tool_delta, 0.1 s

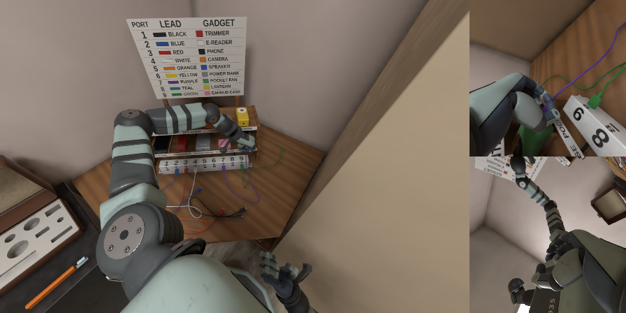R 109 453 63, 7 -99 10, -88 -2 48, 14, tips 15 21 91, 14 58 92, 6 36 62, -9 34 55. L 54 554 505, 0 98 20, -100 0 3, 0, tips 16 -32 90, 16 -44 91, 6 -37 57, -8 -34 51. Base. Head 40 49. Camera 1464, 0 76 65, 100 0 0

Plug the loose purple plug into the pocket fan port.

R500500500500500500501t501499500i500499500m500500500r500500499 L486502503500499499501t500489493i503512492m500500498r500500498 B500500500 E500500
